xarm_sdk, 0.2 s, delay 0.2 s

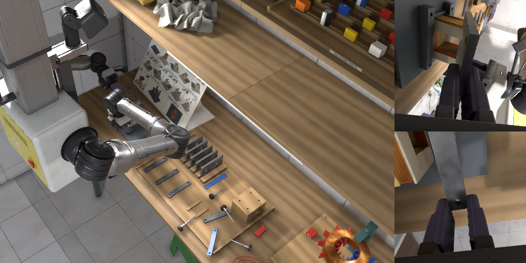R 351 106 83, 7 0 -100, -6 -100 0, 18. L 457 270 114, -5 -93 -37, -2 -37 93, 8. Base. Camera -344 -1048 1544, 47 47 -74, 73 -68 3
right.set_servo_cartesian([351.1, 105.7, 82.9, 180.0, -4.0, -3.2])
right.set_gripper_position(166)
left.set_servo_cartesian([456.6, 269.6, 114.1, 111.7, -0.2, -3.1])
left.set_gripper_position(71)
base.move(0.0, 0.0, 0.0)

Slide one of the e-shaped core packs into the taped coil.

right.set_servo_cartesian([351.1, 105.0, 82.8, 180.0, -4.2, -3.2])
right.set_gripper_position(0)
left.set_servo_cartesian([446.1, 269.1, 59.4, 101.3, -0.2, -3.0])
left.set_gripper_position(0)
base.move(0.1, 0.0, 0.0)
